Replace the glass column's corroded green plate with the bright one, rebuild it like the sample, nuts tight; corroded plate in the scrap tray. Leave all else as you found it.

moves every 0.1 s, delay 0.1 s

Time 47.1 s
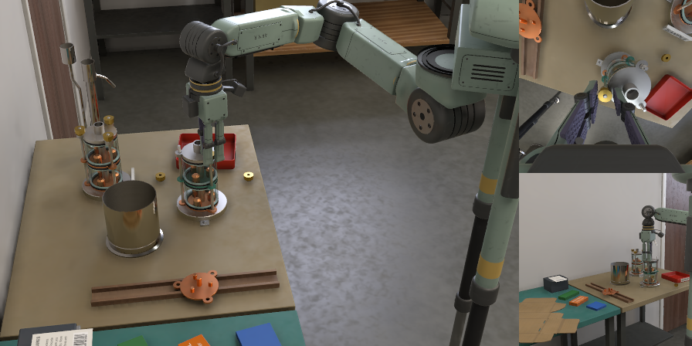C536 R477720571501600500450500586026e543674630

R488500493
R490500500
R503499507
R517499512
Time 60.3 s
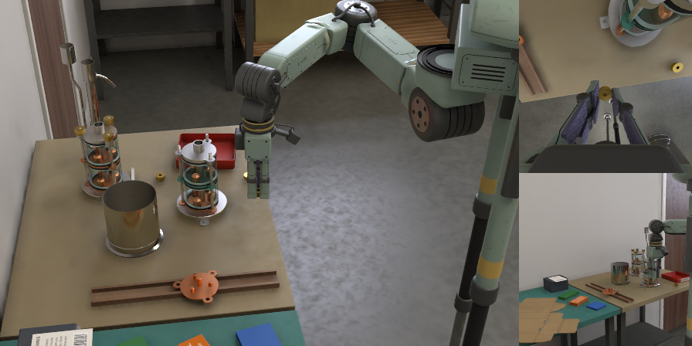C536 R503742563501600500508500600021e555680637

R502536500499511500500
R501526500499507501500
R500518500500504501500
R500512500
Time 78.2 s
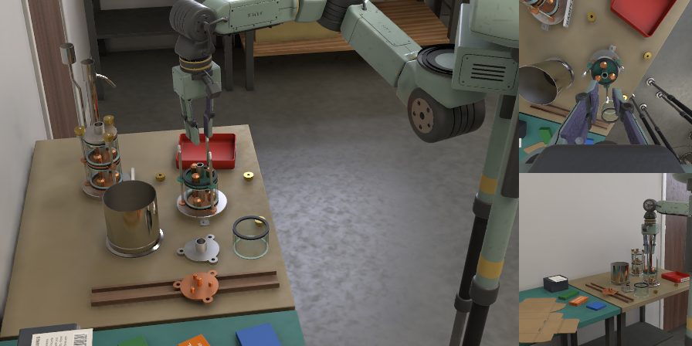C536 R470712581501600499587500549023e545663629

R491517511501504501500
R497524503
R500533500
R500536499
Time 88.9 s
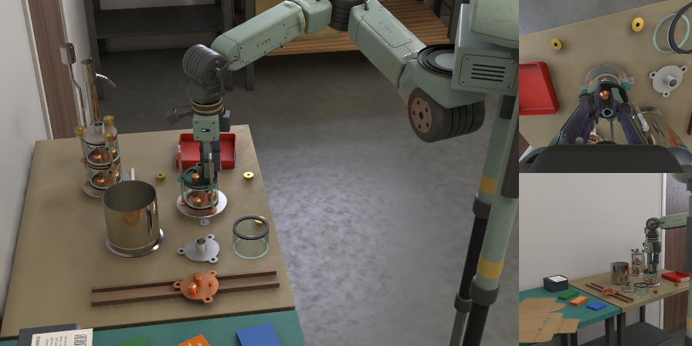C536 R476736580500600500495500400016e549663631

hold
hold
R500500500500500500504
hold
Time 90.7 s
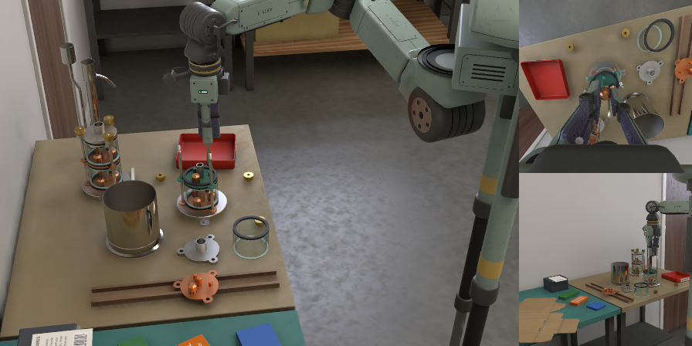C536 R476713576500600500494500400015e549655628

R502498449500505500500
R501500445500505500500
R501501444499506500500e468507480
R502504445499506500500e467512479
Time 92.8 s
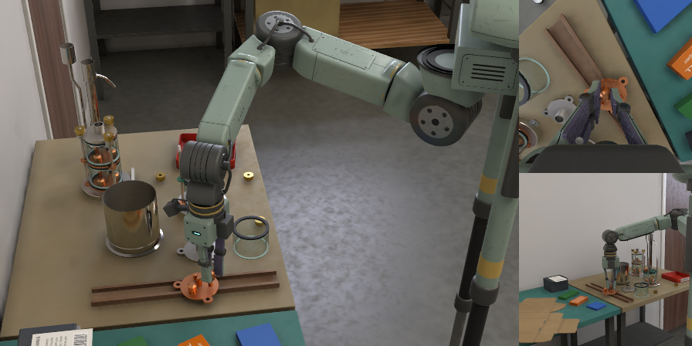C536 R480748510500600500460500408015e512668593

R500507500
R499507501
R499507500
R500507500
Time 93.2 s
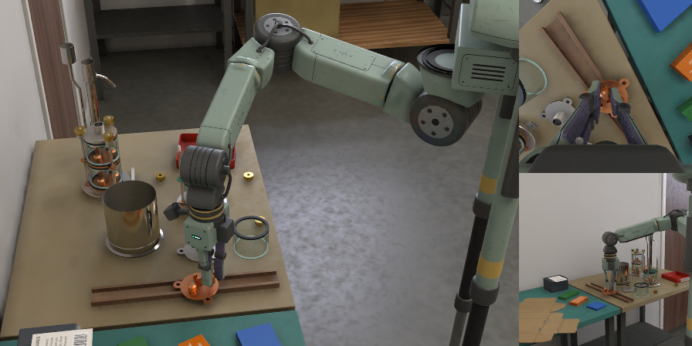C536 R480750510500600500460500408015e511669593

hold
R500502500
R500500500
hold
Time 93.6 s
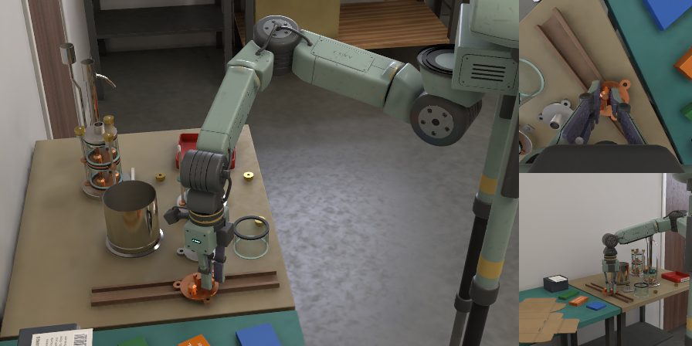C536 R480752510500600500460500408015e511670593

hold
hold
R500500500500500500510
R500500500500500500507
hold
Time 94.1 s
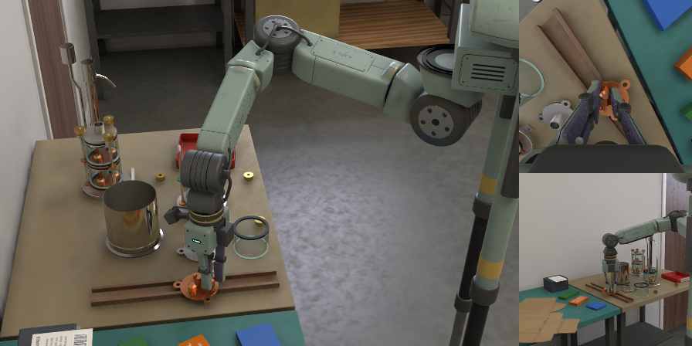C536 R480752510500600500460500408020e511670593

hold
R500497500
R500492500
R500486500
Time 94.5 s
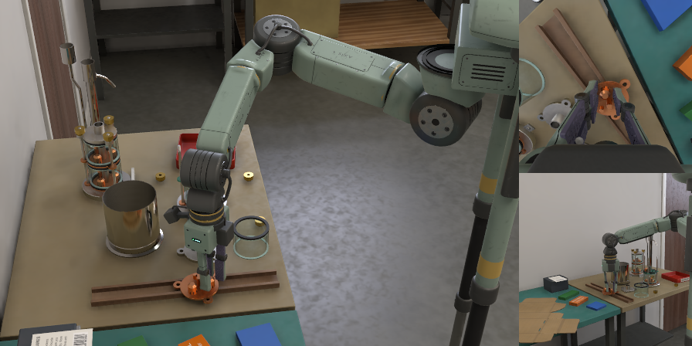C536 R480751510500600500460500408023e511670593

R500482500500499500500
R500474502500498500500
R500466505500497500500
R498458510500495500500
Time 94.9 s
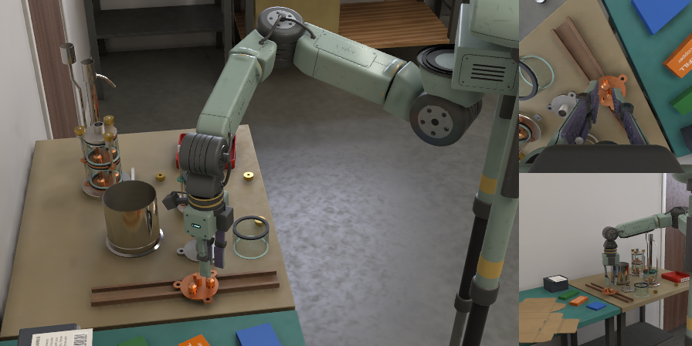C536 R480741511500600500462500407023e513666593

R498456517500494500500
R497457526500493500500e517485519
R497461534500493499500e519489522
R496469540500494499500e521492524
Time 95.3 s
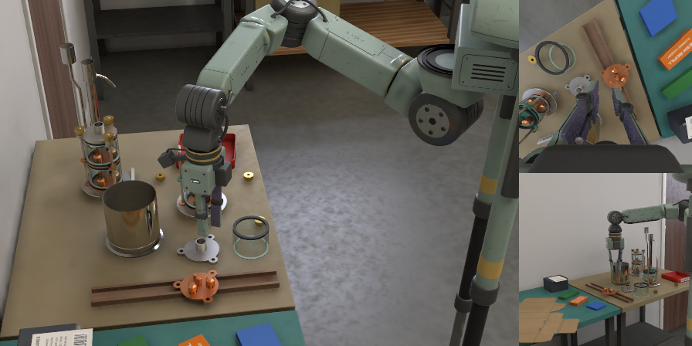C536 R479723520500600499471499404023e518657600

R495477544500494500500
R494483548501494500500
R494488551501494499500
R494492552500494499500
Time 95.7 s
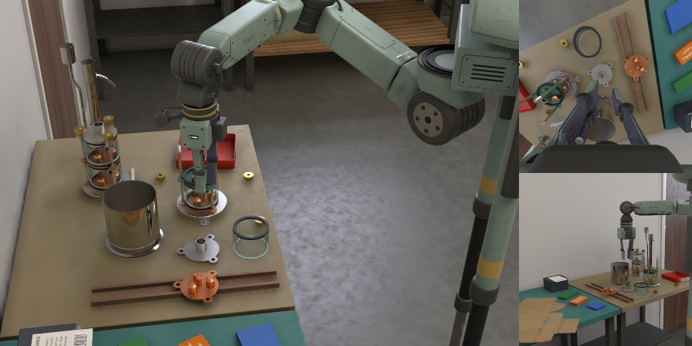C536 R475712542500600500481500402023e531655614

R495496552500494500500
R495499553501495500500
R494500552501495500500
R494502548500495500500
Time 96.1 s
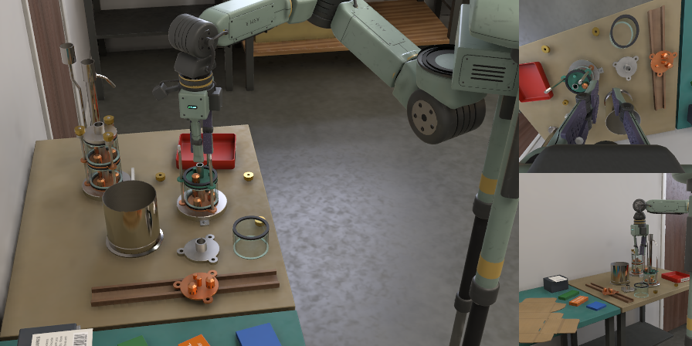C536 R473711562500600500488500401023e538657622

R495504543500496500500
R497508532501497500500
R498513518501497500500
R499520507
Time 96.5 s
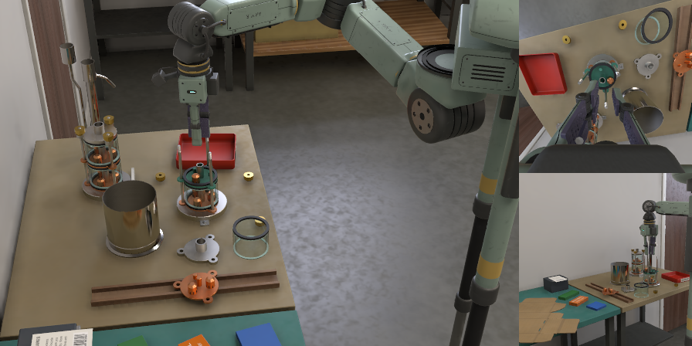C536 R470715579500600499495499400023e546661629

R500528501
R500532499
R500531499
R500525500e499515503
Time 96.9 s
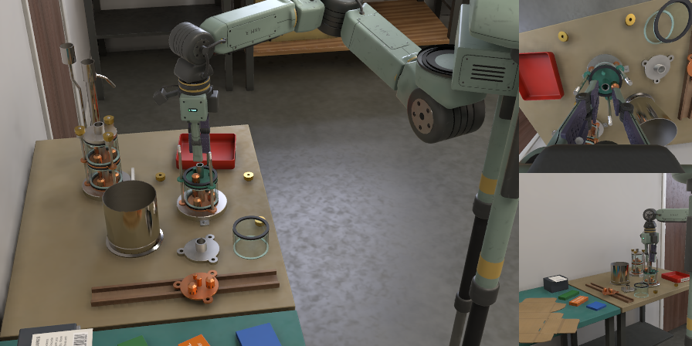C536 R470726579501600500495500400023e545665630

R500516500
R500509500
hold
hold
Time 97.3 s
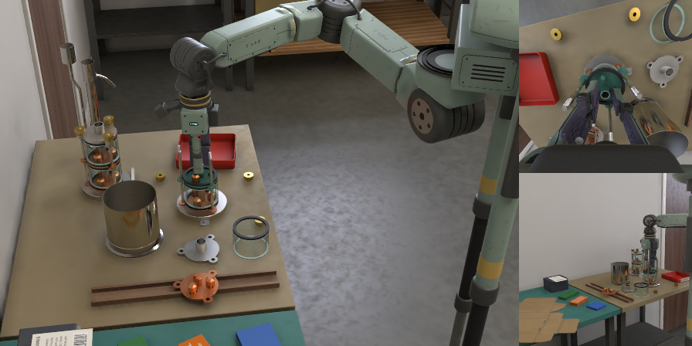C536 R470732579501600500495500400023e545670630

R500499500500500500487
hold
R500500500
hold
hold
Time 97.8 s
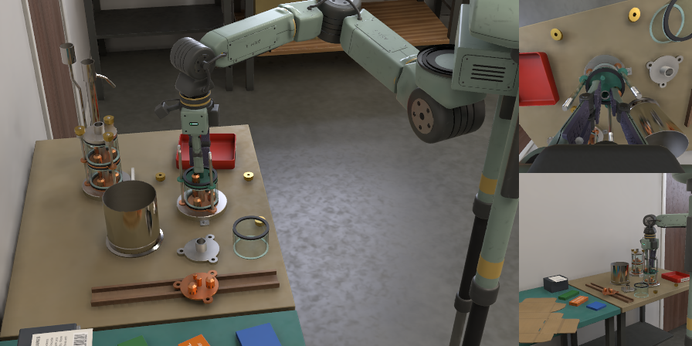C536 R470732579501600500495500400014e545670630

hold
hold
R500500500500500500490
hold
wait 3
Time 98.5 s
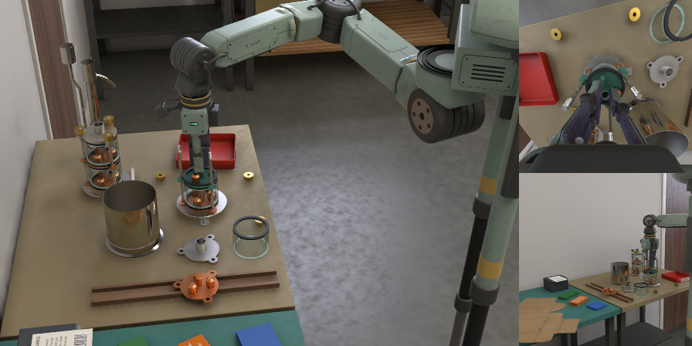C536 R470732579501600500495500400014e545670630

hold
hold
hold
hold
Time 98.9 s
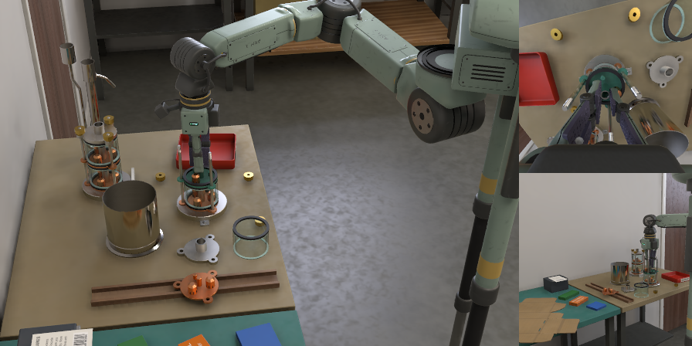C536 R470732579501600500495500400013e545670630

R500494500
R501487500
R503483501
R506485501
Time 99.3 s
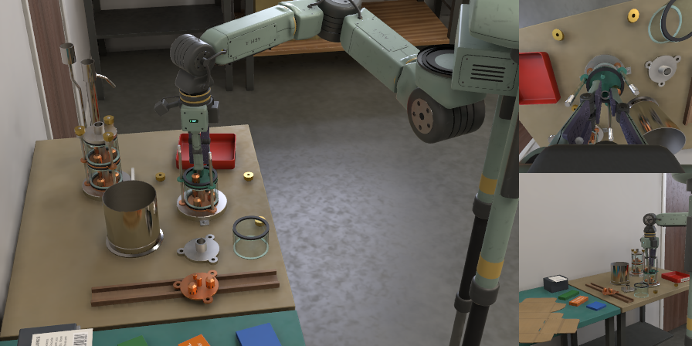C536 R471729579500600500495500400013e545668630

R512494502
R515504502
R511511502
R504514501
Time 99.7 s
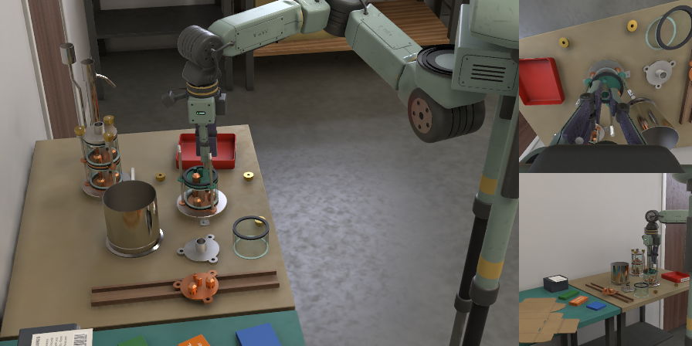C536 R476727580500600500495500400013e550667633

R500513500
R500510499
hold
R500502500
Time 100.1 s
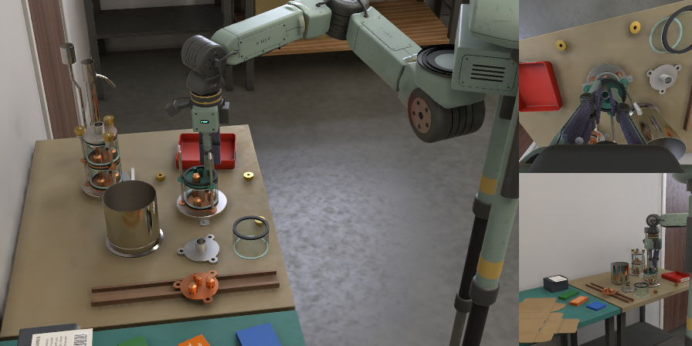C536 R476732580501600500495500400013e549669633

hold
hold
R500501500500500500510
R500501500500500500506
hold
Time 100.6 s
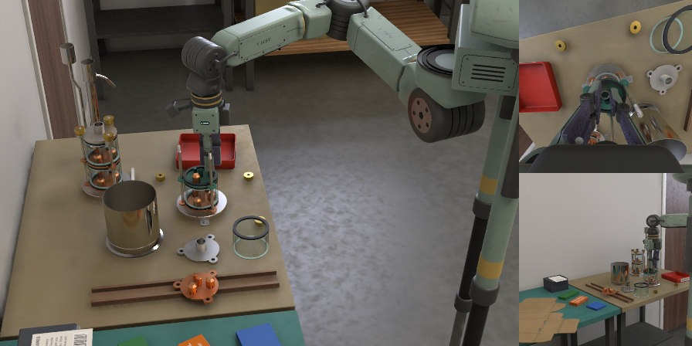C536 R476732580501600500495500400015e549669633

hold
R500497500
R500492500
R499489500500495500500
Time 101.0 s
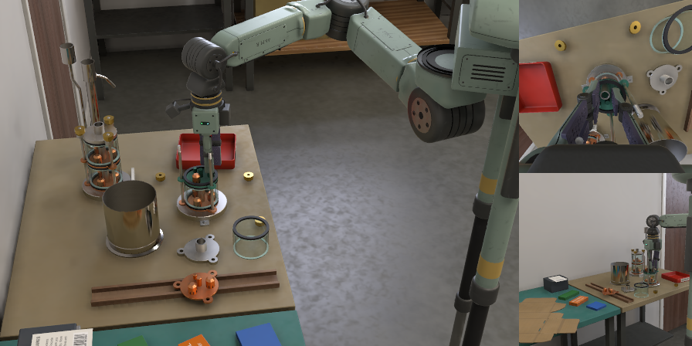C536 R476732580501600500495500400020e549668633

R497490500500486500500
R493493499500474500496
R489497498500462500500
R488501497500460500500
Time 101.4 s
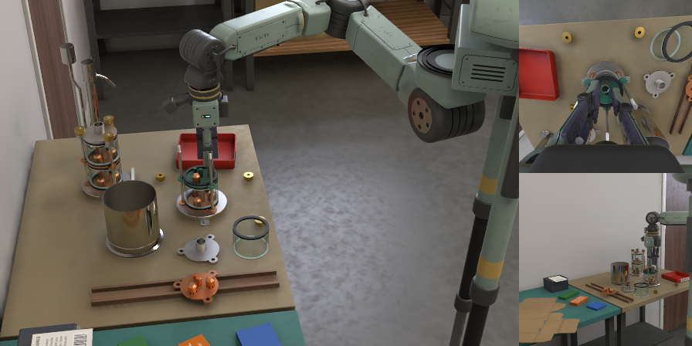C536 R475728580501600500516500401019e548668632

R490505498500465500500
R495509499500476500500
R498515500500489501500
R500517500
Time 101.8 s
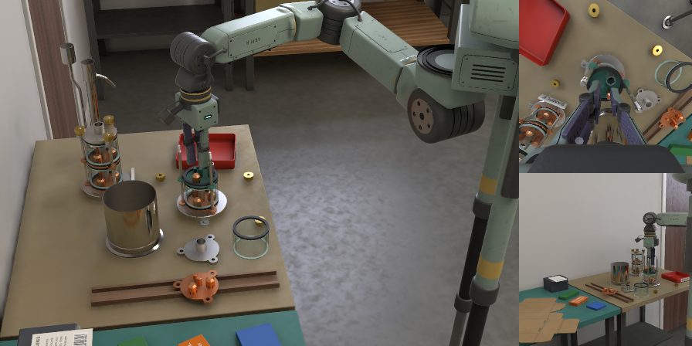C536 R471731579501600500563500422016e545672631

R500513500
R500508500500500500485
R500504500
hold
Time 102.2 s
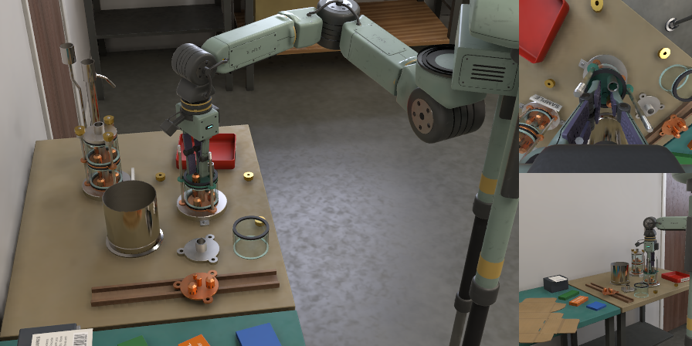C536 R471735579500600500564500423015e545674631

hold
hold
hold
hold
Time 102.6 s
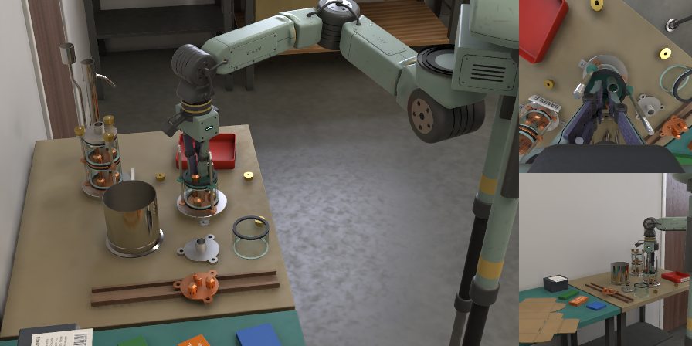C536 R471736579500600500564500423008e545674631

hold
hold
hold
R500495500
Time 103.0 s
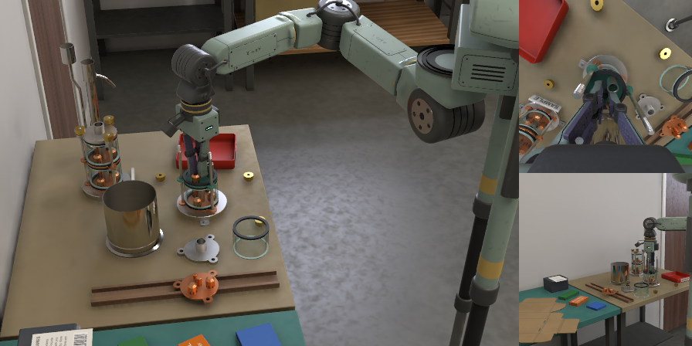C536 R471736579500600500564500423007e545674631

R500489500
R500479500
R500473500
R500470500
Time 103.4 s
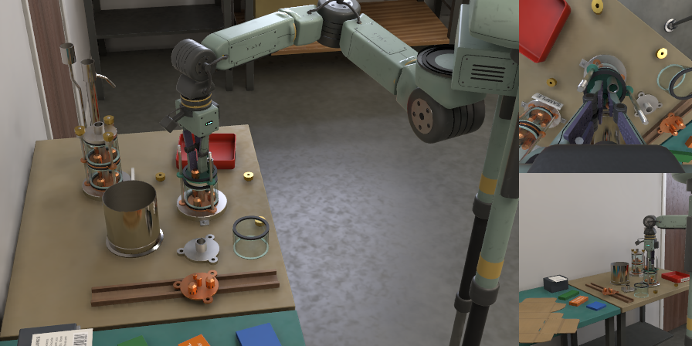C536 R471732579500600500564500423007e545672631

R500471500e500490498
R500470500
R500470499
R501475497
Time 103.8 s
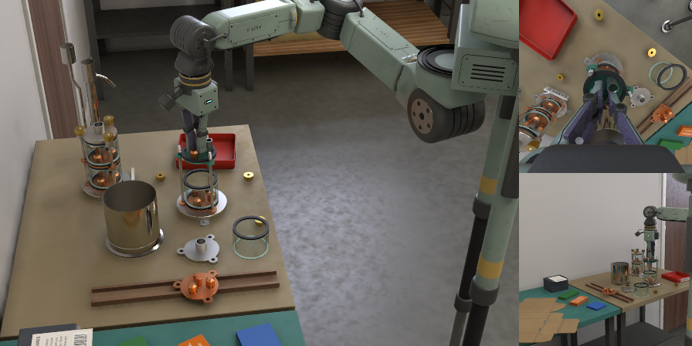C536 R471719579500600500564500423007e545667630

R503481494500501500500
R507488483
R512492472500502500500
R517496461500502500500
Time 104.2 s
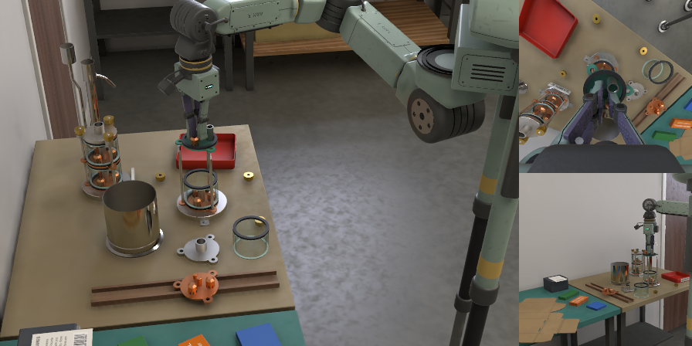C536 R472711576500600500563500422007e545662628

R521498455500502499500
R522500450500502499500
R522500450499502500500
R522502451499502500500
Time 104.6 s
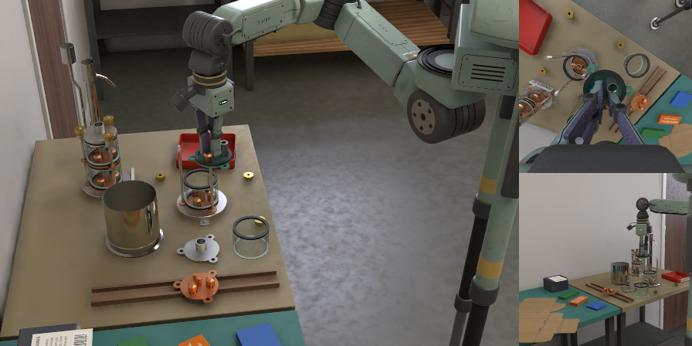C536 R481710557500600500560500420007e540659624

R521505451499503500500
R521510452500503500500
R521515453500503500500
R519522457499503500500
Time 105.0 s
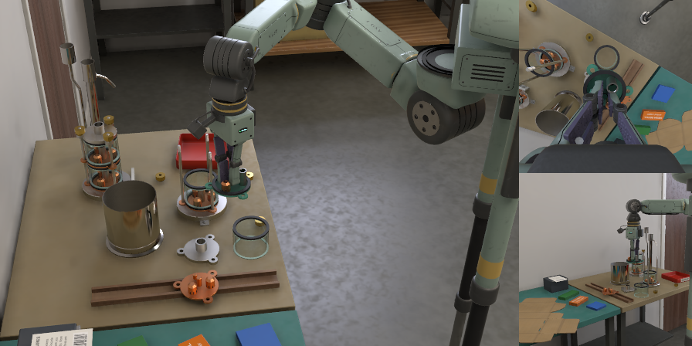C536 R491713536500600500557500418007e532655616

R517529461499503500500
R515537466499503499500
R511541474e479518482
R507541484500502500500e484521489
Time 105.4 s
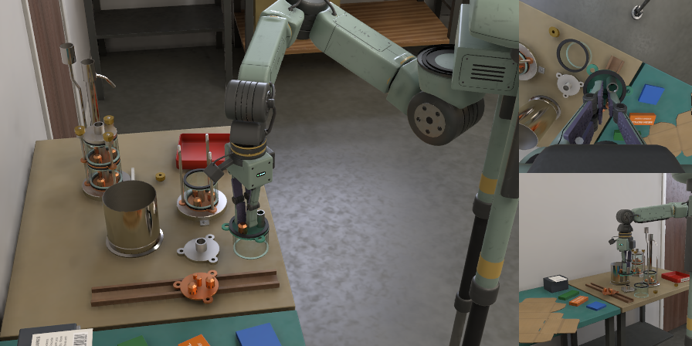C536 R499725519500600500553500415007e523657606

R504538492e489519493
R502532497499502500500e494515497
R501525499
R500517500
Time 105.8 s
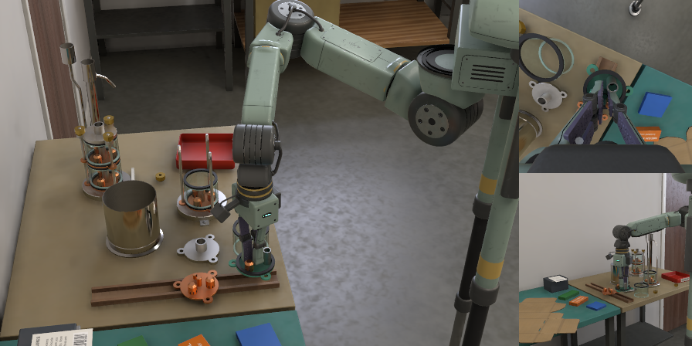C536 R502742514501600500551500414007e517665602

R500511500
R500505500
hold
hold
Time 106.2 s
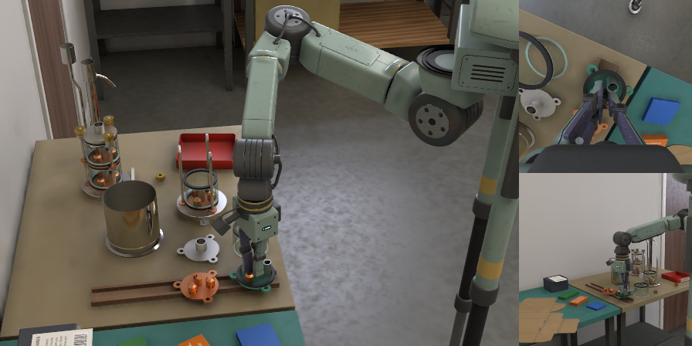C536 R502748514501600499551499414007e517668602

hold
hold
R500504501
R499508501
R499509500
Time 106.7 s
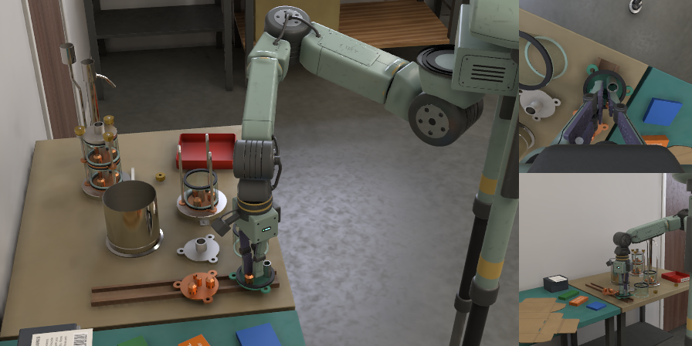C536 R502750514501600499551499414007e516669602

R500506500
R500503500
hold
hold
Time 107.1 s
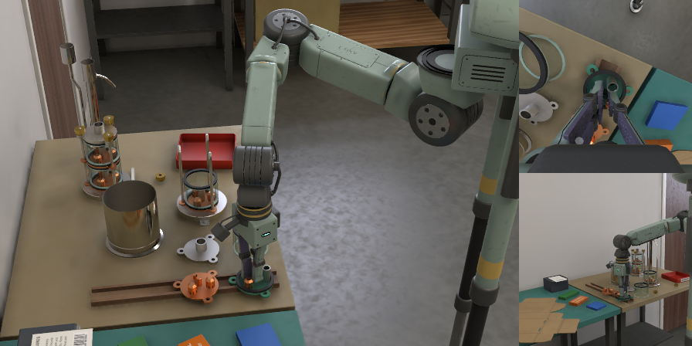C536 R501752514501600500551499414007e516670601

R500501500
hold
hold
R500502500500500500510
R500502500500500500508
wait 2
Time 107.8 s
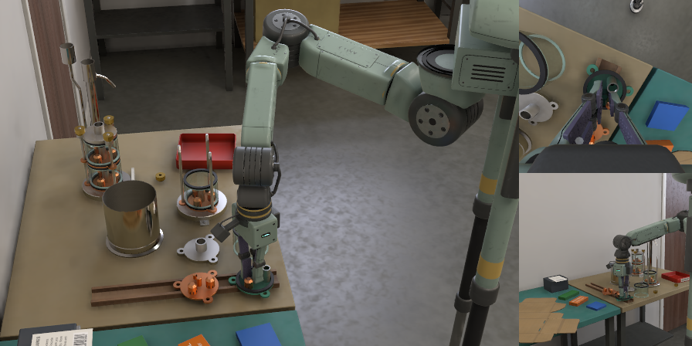C536 R501752514500600500551500414013e516670601

R501499500
R501496500
R500493500
R500492500
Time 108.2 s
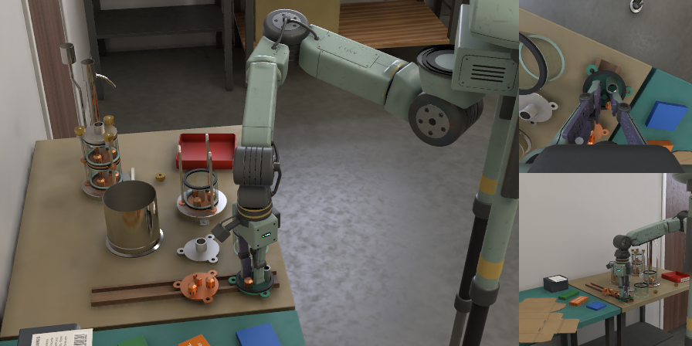C536 R502752514501600500551499414015e516670601

R499494500500500500540
R500498500500500500540
R500500500500500500540
R500500500500500500540
